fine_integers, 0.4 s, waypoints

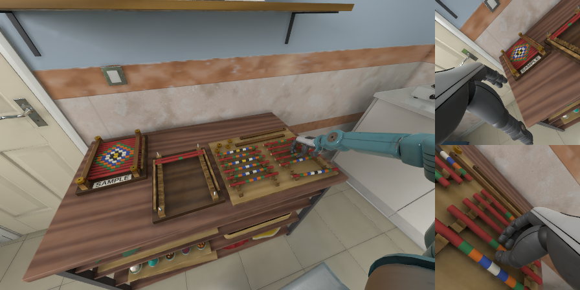R 512 -603 841, 14 -1 -99, 99 -8 14, 14, tips 15 31 124, 24 60 125, 6 61 125. L 367 336 1105, 0 0 -100, -100 0 0, 96, tips 15 12 123, 21 -106 124, 4 -106 125. Base. Head -22 41. Camera 148 -31 1370, 70 -28 -65, -37 -93 0
51236,-60317,84073,22285,20611,1404,1439,1486,3103,12437,2414,6034,12530,614,6050,12525,36708,33636,110451,22210,-22215,-9,9600,1514,1197,12310,2120,-10566,12424,412,-10619,12530,0,0,0,-3786,7126

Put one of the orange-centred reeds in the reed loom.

51213,-60319,83571,22278,20593,1406,0,1642,4781,11903,2281,5139,12256,567,5245,12202,36679,33643,110467,22209,-22219,-15,9600,1514,1197,12310,2120,-10566,12424,412,-10619,12530,-3,-9,0,-3769,7124
